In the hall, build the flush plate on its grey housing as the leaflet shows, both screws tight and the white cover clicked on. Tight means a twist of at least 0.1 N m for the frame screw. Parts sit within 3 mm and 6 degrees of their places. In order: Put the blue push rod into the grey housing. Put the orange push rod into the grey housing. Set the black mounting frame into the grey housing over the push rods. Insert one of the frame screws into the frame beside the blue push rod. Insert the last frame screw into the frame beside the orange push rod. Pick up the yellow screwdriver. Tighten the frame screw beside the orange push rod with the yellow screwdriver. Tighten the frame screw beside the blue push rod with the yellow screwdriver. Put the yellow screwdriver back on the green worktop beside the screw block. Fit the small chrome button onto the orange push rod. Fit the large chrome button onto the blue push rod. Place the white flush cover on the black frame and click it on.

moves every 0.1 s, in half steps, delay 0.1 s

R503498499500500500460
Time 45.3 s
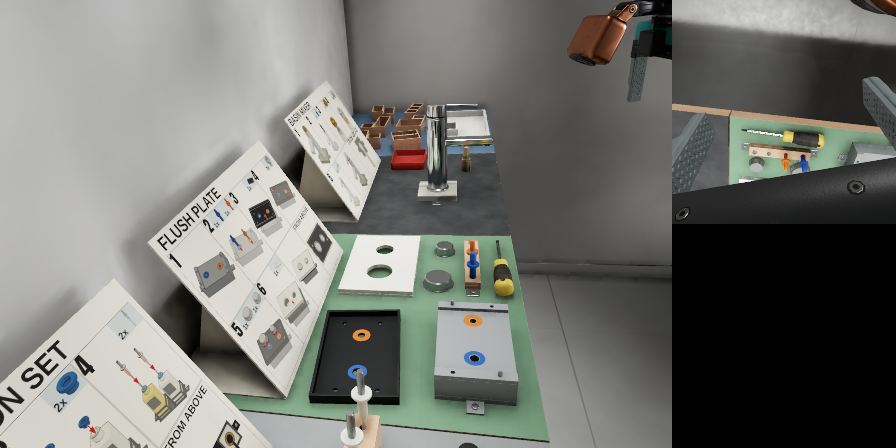C526 R624564448500600500513500401110

R499488497500502500460
R492476498501504503460
R468486495501512505460
R439516493504522509466
R412550491504532512500
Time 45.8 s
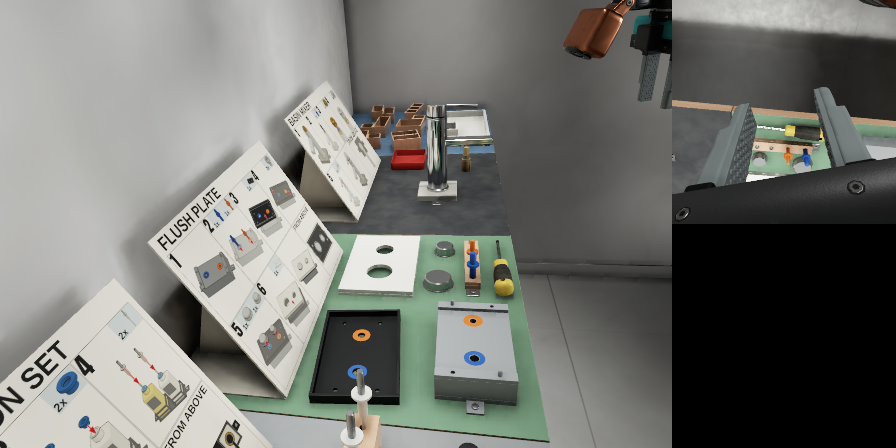C526 R621562448499600500509501400034

R399570490505536515500
R391578490506538518500
R391578490507540519500
R391578490507540519500
R391578490507540519500
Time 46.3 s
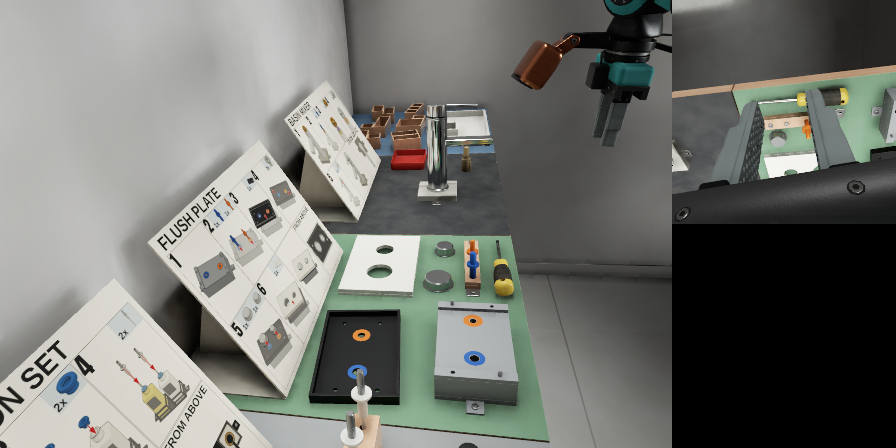C526 R600577446490599506483504402032

R390580492506540518500
R390580492506540518500
R389578491507540519500
R391578490507540519500
R391578490507540519500
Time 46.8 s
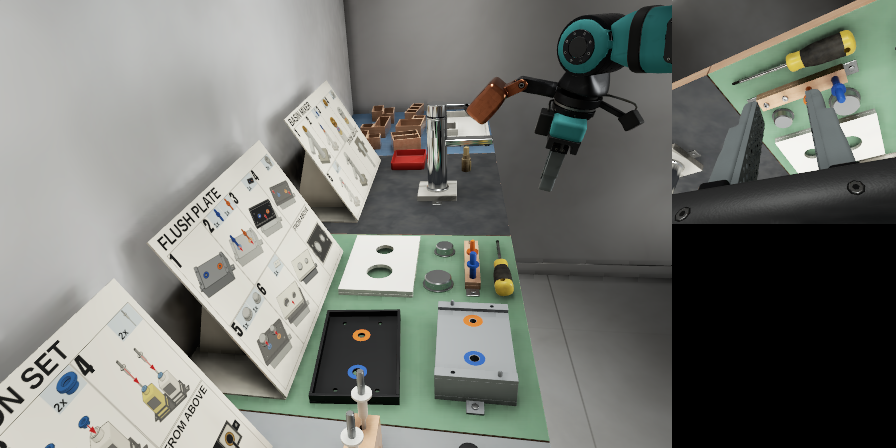C526 R577593445481597514455505411032

R390578492507540519500
R392578493506538518500
R396576491506538518500
R414568492505532515500
R439560493505522510500
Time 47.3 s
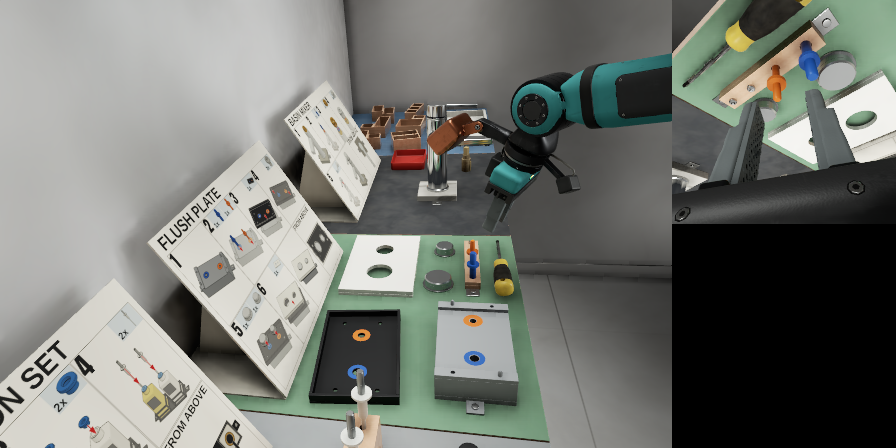C526 R555609444476594524432501427032

R465542495503512507500
hold
R496508500501502503500
hold
hold
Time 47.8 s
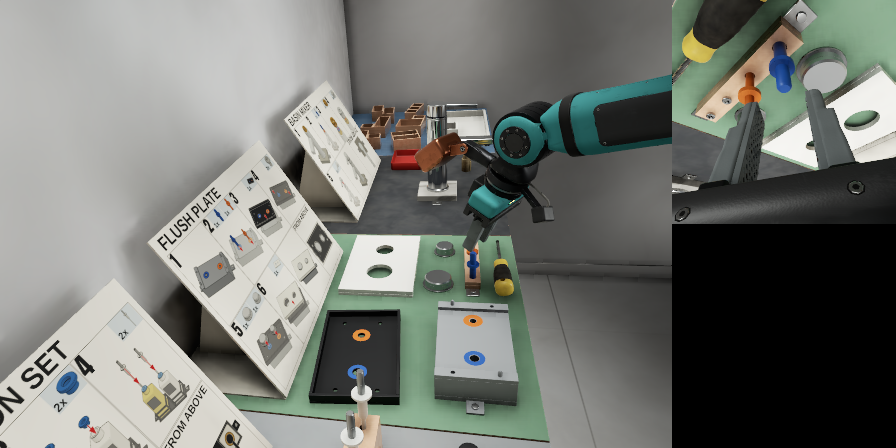C526 R549617443474593528427500432032

hold
hold
hold
R504494498
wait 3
R501500498
R499516497
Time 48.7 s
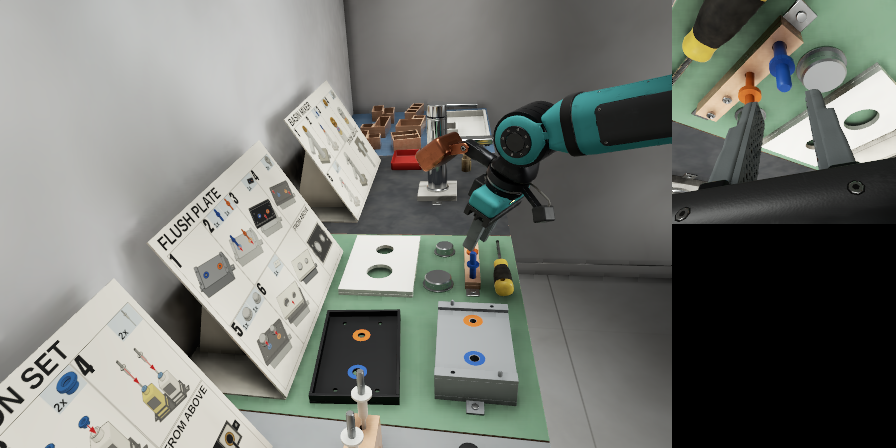C526 R549616443474592528427500432032

R497532498
R498542499
R498542499
R501528498
hold
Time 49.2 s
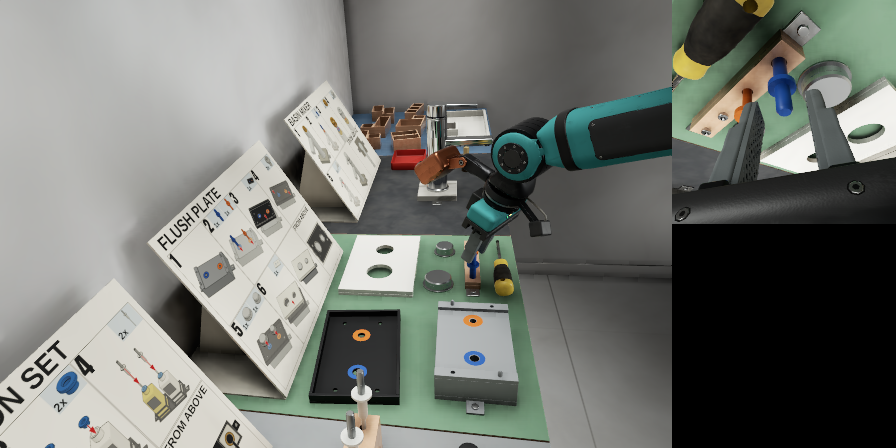C526 R548623443474593528427500432032

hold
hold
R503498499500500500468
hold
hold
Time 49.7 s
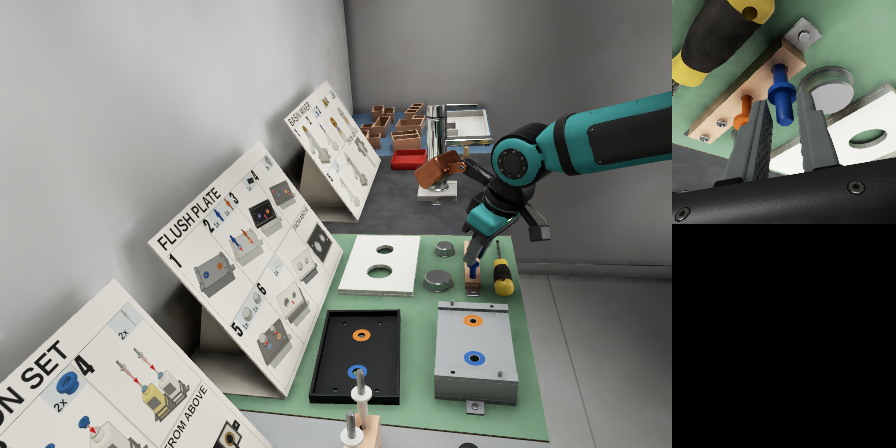C526 R548625443474592528427500432011

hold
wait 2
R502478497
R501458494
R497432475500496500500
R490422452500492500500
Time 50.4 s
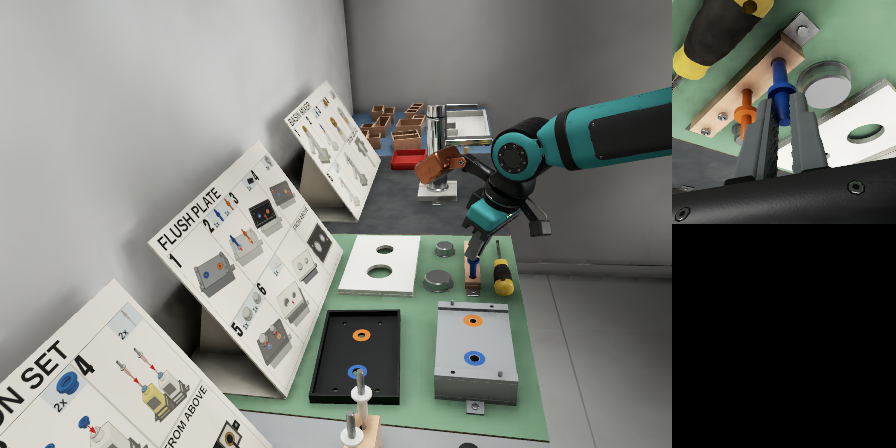C526 R548621443474593528427500432011

R481436419500486500500
R475458394500482500500
R472480376500480500500
R471490370500478500500
R470492367499478502500
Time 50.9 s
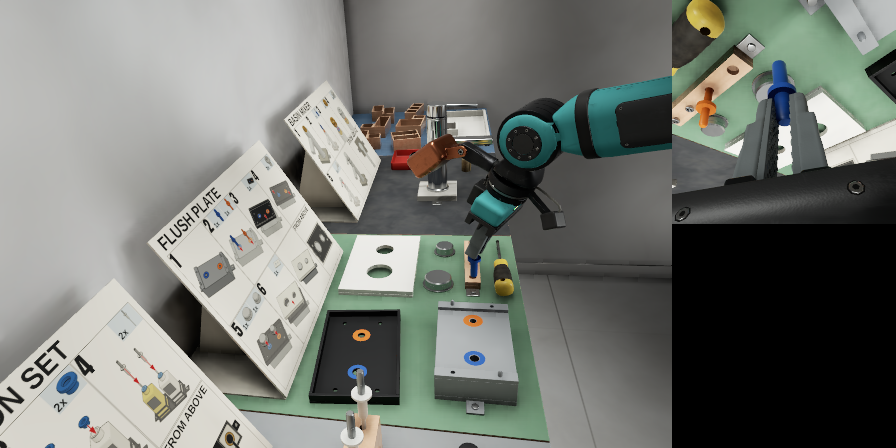C526 R543611425472592526434501425010

R470494367499476502500
R470494367497476501500
R470494367497476501500
R470498372497478501500
R474506381499480502500
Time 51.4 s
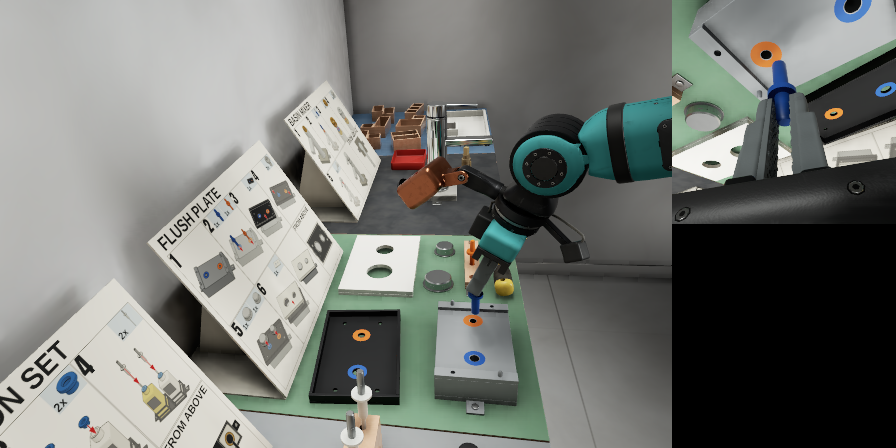C526 R537610398468593520448501415010

R481520411499486502500
R490532443
R495530474498496499500
hold
hold
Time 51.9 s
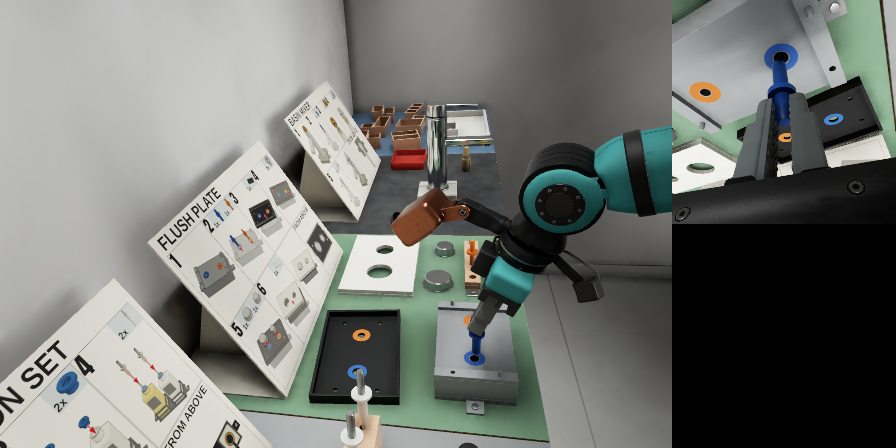C526 R533615384466592518454500411010

hold
hold
R501502498
R499506497
R499510497
R500512500
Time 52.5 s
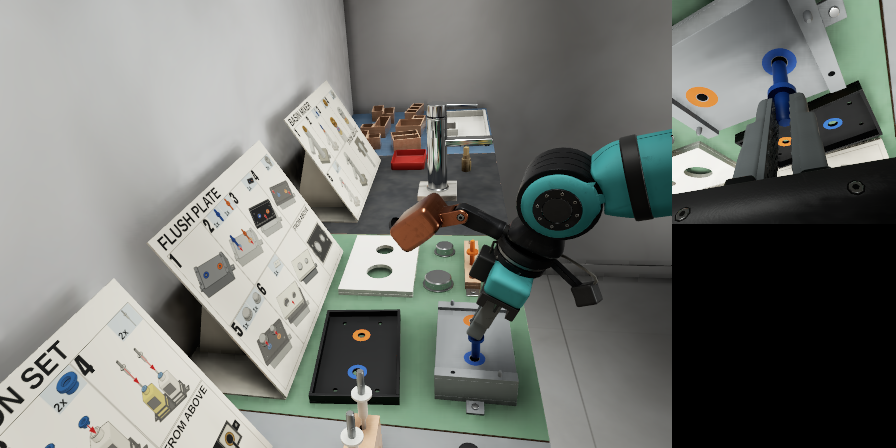C526 R533616384467593517455500411010

R500510500
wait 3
R503496499
hold
R503504499
R503518499
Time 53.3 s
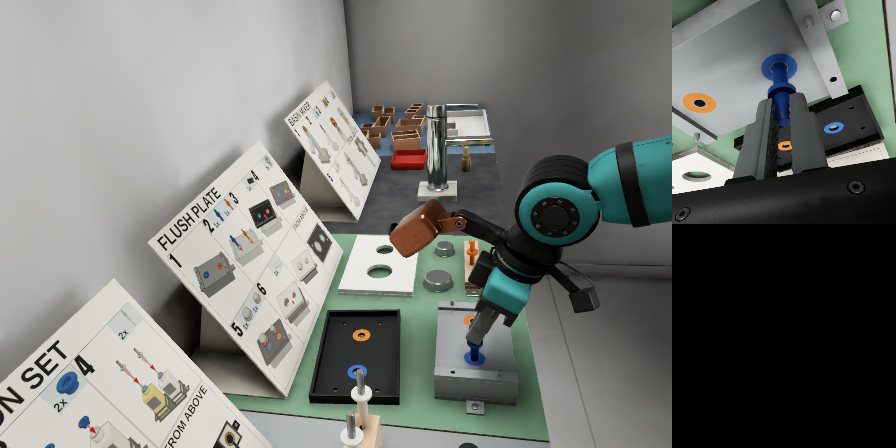C526 R533618384467593517455500411010

R501530498
R501536498
R502532497
hold
R503506499500500500515
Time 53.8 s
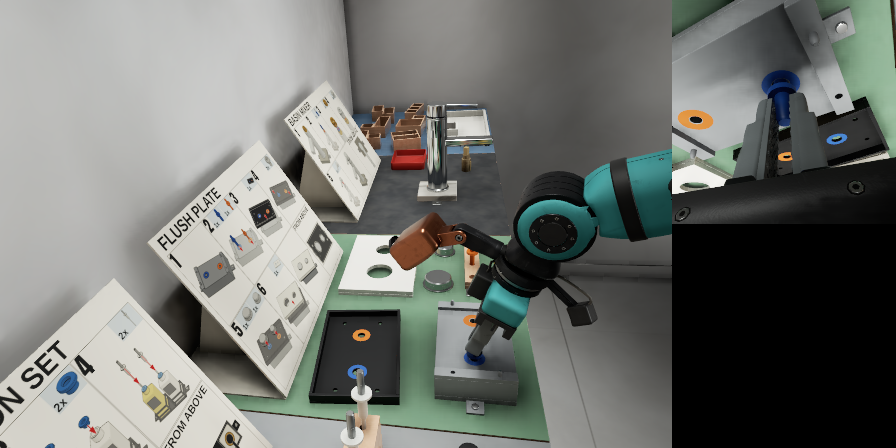C526 R533624384467593517455500411010

R503500499
hold
hold
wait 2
R503476499
R503454507
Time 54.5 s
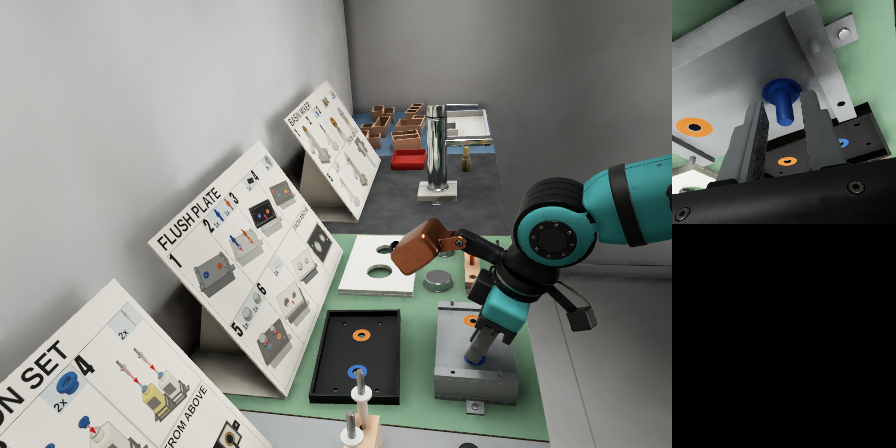C526 R533625384467593517455500411025

R510440537501506503500
R521444573501512503500
R529462606500518500500
R534478628500522500504
R537490637500522500500
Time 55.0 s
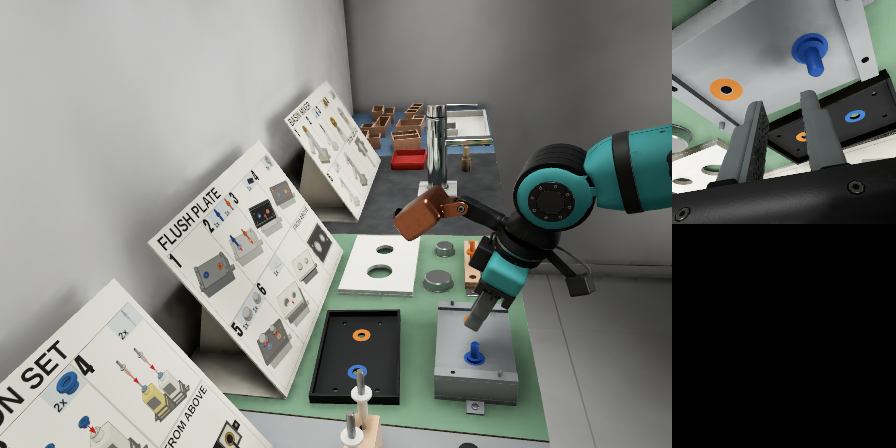C526 R535617391467592518451500413025

R539494640502524501500
R541496641503524499500
R538494642503524499500
R538496642503524499500
R538496642502524501500
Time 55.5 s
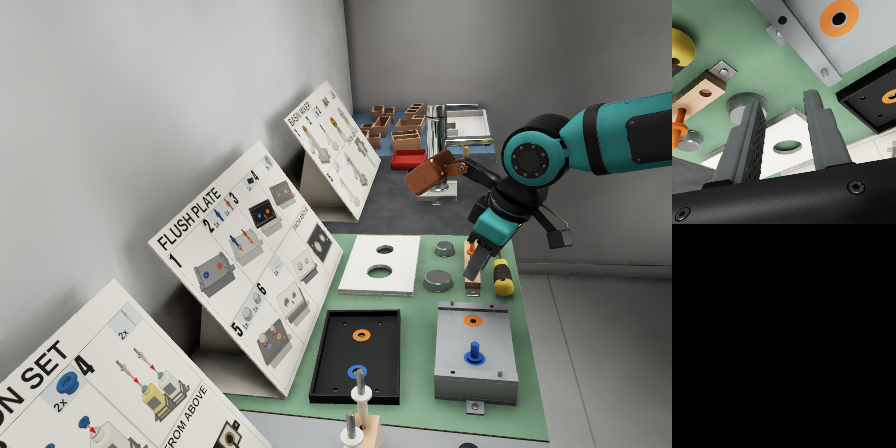C526 R542615419470592523438499422029

R540498639502524501500
R539498633503522499500
R531506607503518499500
R523514575503512499500
R513514541
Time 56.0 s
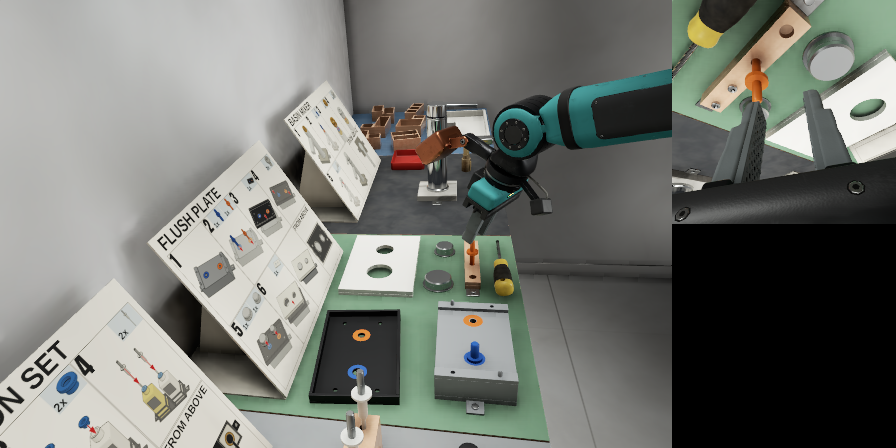C526 R550615449474592528425499433029

hold
hold
R503498499500502500500
hold
hold
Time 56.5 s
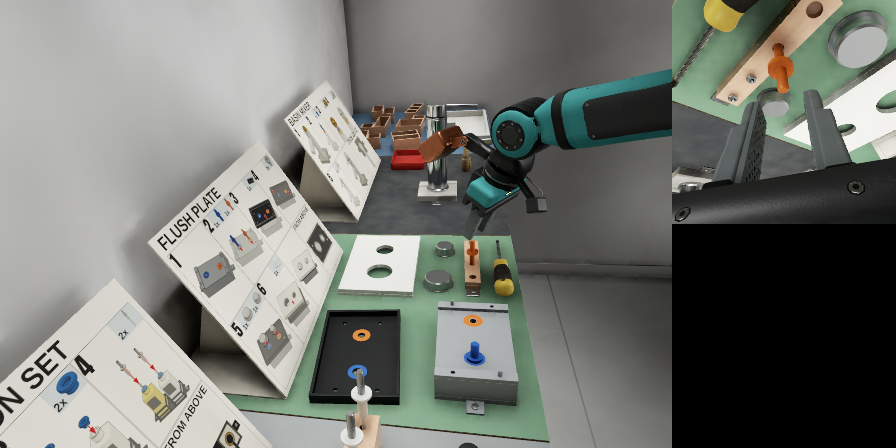C526 R551617454475592530424500436029

hold
R498514499
R497530501
R497542501
R500542500
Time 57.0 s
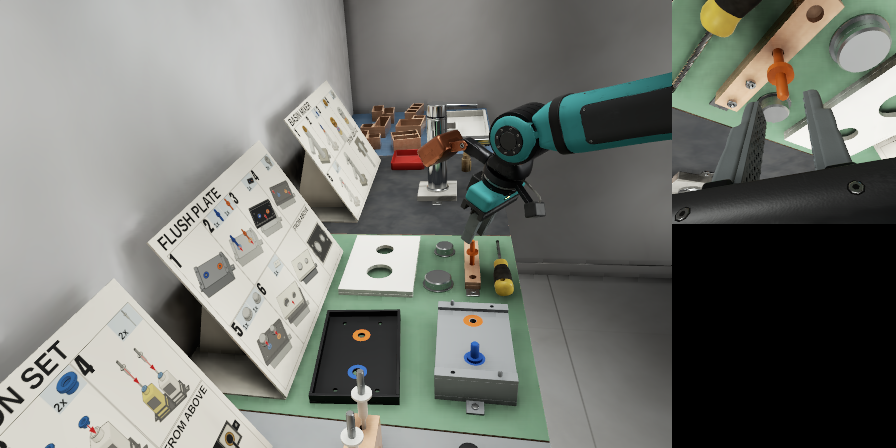C526 R551620455475592530423500436029

R501528498
hold
hold
hold
R501498498500500500471
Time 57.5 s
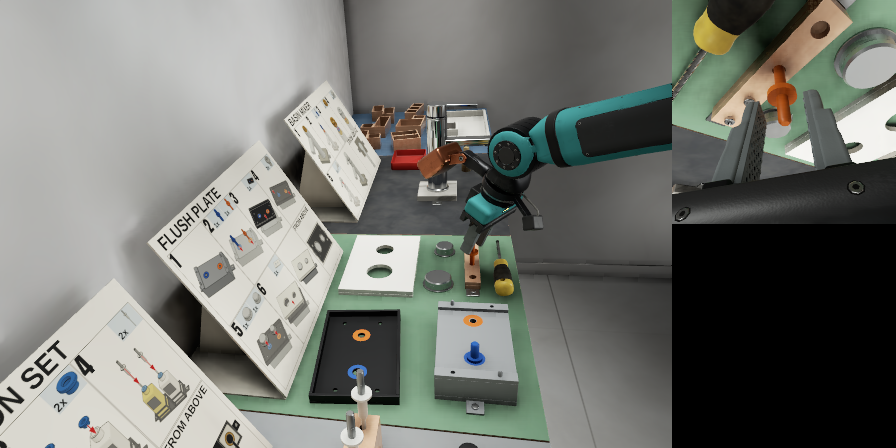C526 R550625455475592530423500436029

hold
hold
R503496499
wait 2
R501478498
R500460493
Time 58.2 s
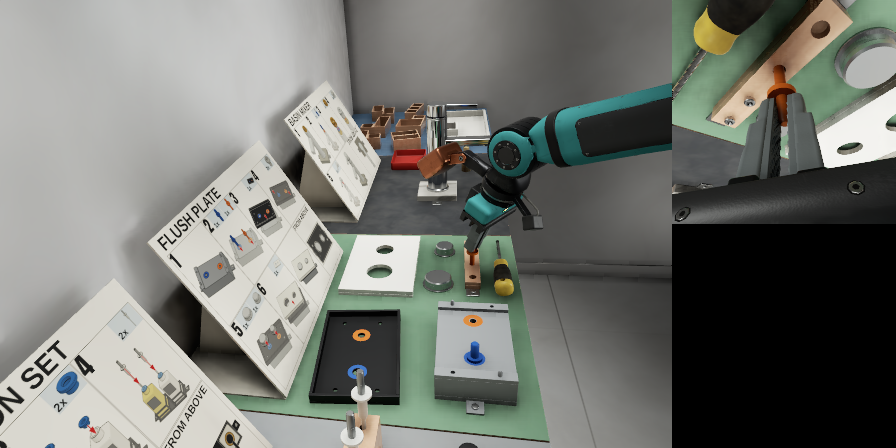C526 R550625455475592529423500436007

R495442469502494501500
R487436441502490501500
R480446409500486500500
R474464388500482500500
R470478376500480500500
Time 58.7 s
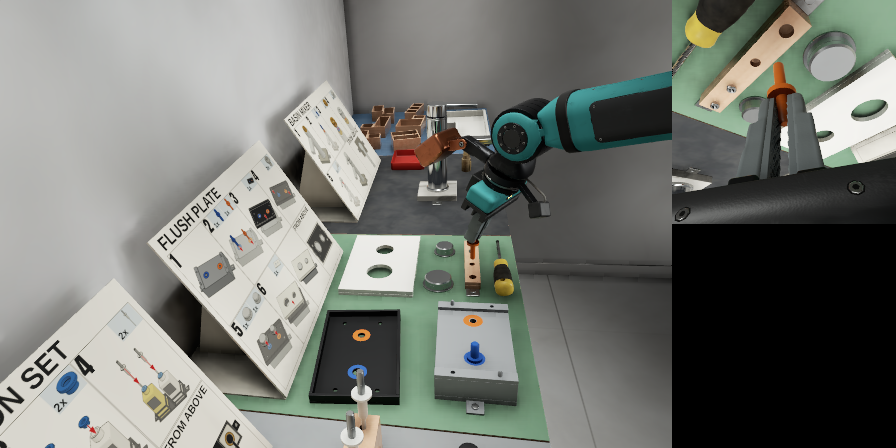C526 R548615445474592529427500432007

R470484372500480500500
R469484369497480501500
R471486370497480501500
R472490373497480501500
R473498383499482502500
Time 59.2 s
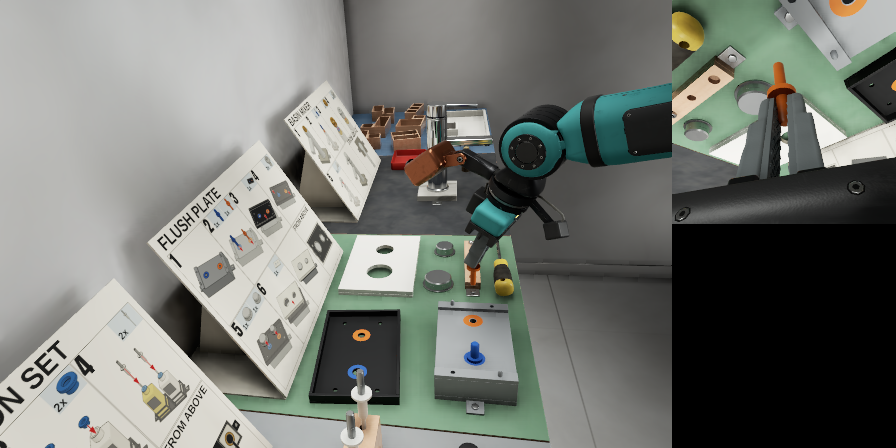C526 R541612419470592525437501422007

R481514411499486502500
R489528444
R495526474
R499514490498498499500
hold
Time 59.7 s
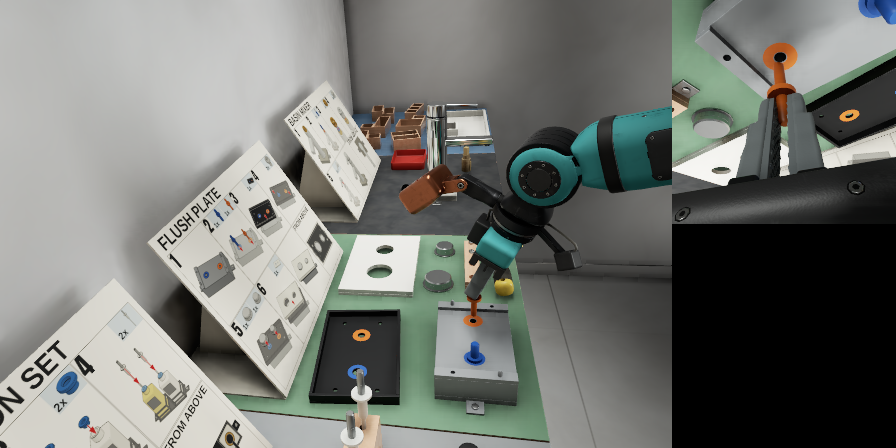C526 R538616405468592522443500418007

hold
hold
R502502497
R502506497
R502512497
R501512498
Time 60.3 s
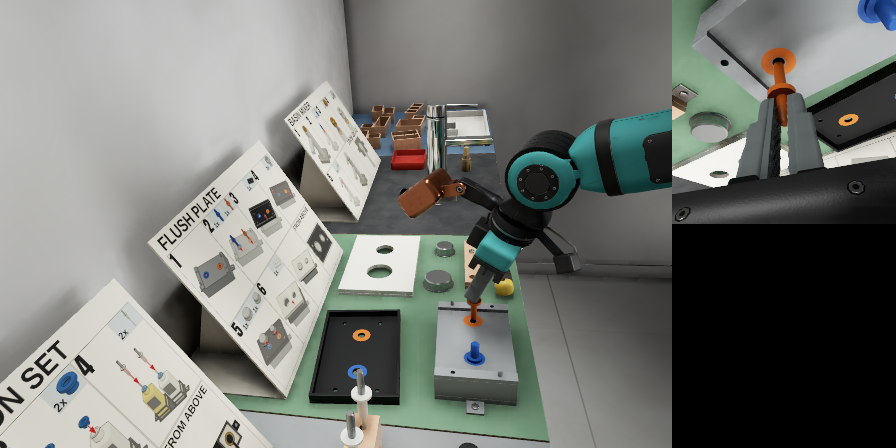C526 R538617405468592522443500418007

R501510498
hold
hold
hold
R503510499
R501524498
